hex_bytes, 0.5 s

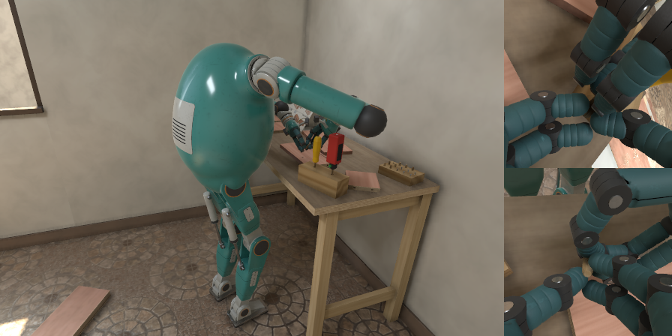R 252 446 1240, -54 80 28, -11 -40 91, 0, tips 0 -9 145, 12 9 147, -12 2 145. L 231 467 1241, 41 58 -70, -25 -67 -70, 0, tips 0 10 129, 12 -7 131, -12 -4 129. Base. Camera 1325, 0 41 91, 100 -1 0

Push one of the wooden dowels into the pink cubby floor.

800800800800800800FEF800800800800800800800800800800800800800800800D7780086480180079080280076B80C800800800
